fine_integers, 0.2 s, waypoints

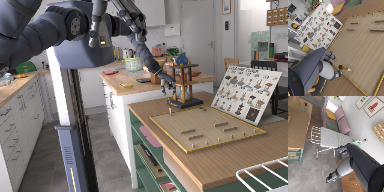R 374 -500 499, 0 0 -100, 100 0 0, 96, tips 15 -12 123, 21 106 124, 4 106 125, -13 107 122, -28 104 102. L 335 390 155, 0 0 -100, -100 -3 0, 20, tips 15 -22 124, 15 -71 125, 6 -43 74, -10 -40 66, -22 -39 59. Base. Camera 564 -992 496, -27 93 -24, 96 25 -9
37357,-50000,49907,-22208,-22217,-6,9600,1493,-1204,12306,2111,10565,12424,395,10633,12532,-1255,10669,12163,-2815,10436,10223,33465,39001,15466,-22513,21855,-44,1999,1511,-2240,12446,1492,-7142,12505,640,-4336,7414,-977,-4007,6633,-2169,-3935,5947,0,0,0

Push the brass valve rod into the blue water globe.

37389,-49995,49899,-22206,-22215,-5,9600,1492,-1200,12307,2112,10562,12425,393,10631,12533,-1256,10666,12164,-2816,10434,10224,33468,38987,13658,-22468,22009,-98,2013,1501,-2268,12395,1468,-7162,12505,636,-4334,7403,-977,-4008,6642,-2152,-3945,5947,2,-4,2
